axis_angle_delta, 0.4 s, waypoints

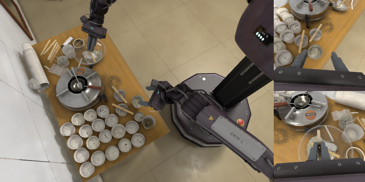R 558 -525 81, 57 33 -75, 50 -87 0, 9. L 465 -154 109, 37 -56 -75, -84 -55 0, 67. Camera 643 81 849, -20 -34 -92, -86 51 -1

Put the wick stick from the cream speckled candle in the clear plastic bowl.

right position: 0.4 -0.7 -3.9; rotation: -0.16 -0.01 -0.99 2.3; gripper: 0.0
left position: 0.0 0.0 0.0
